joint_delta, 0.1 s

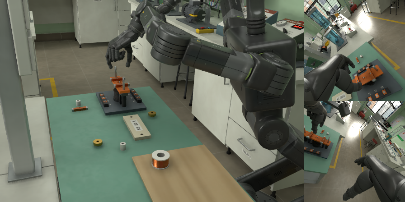R joints 13 124 23 126 105 -62 49, 415 -287 219, 0 0 -100, 100 0 0, 96, tips 15 -12 123, 21 106 124, 4 106 125, -13 107 122, -28 104 102. L joints 117 6 -86 85 68 -101 94, 552 -36 161, 1 0 -100, -94 -33 -1, 33, tips 15 -14 124, 15 -80 125, 7 -43 74, -10 -41 66, -22 -39 60. Torso joints 171. Base. Camera 436 1139 556, -1 -91 -42, -100 0 2

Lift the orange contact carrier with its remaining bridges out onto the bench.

L482502491512487508514501t500500500i500500500m500500500r499500500l500500500 B500500500
